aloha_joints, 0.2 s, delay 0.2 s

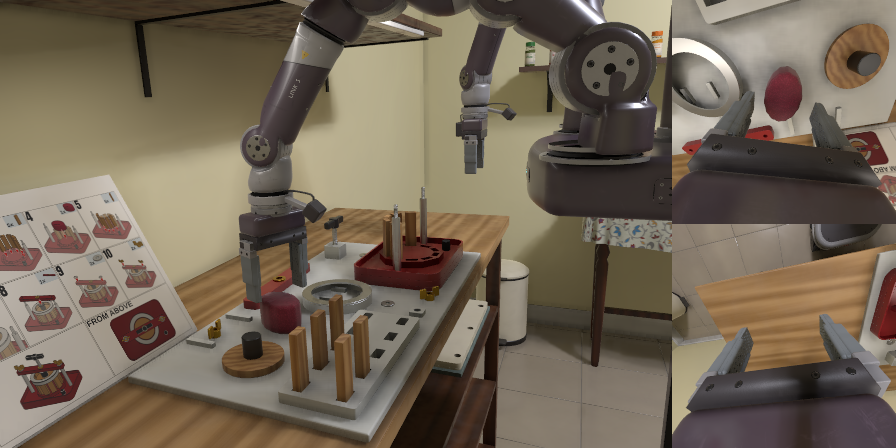R joints 43 23 21 108 0 28 -43, 323 -433 1029, 0 0 -100, 0 100 0, 94. L joints 11 46 25 76 0 32 -33, 506 272 933, 1 1 -100, 39 92 1, 79. Torso joints 815. Base. Camera 80 936 1222, 42 -88 -24, -91 -42 -5
[0.184, 0.803, 0.437, 1.334, -0.006, 0.559, -0.581, 0.84, 0.750, 0.405, 0.359, 1.881, 0.000, 0.496, -0.750, 1.00, 0.815, 0.000, 0.000, 0.000]

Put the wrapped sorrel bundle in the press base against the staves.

[0.182, 0.832, 0.444, 1.320, -0.008, 0.539, -0.598, 0.84, 0.750, 0.406, 0.358, 1.881, 0.000, 0.497, -0.749, 1.00, 0.815, 0.000, 0.000, -0.001]
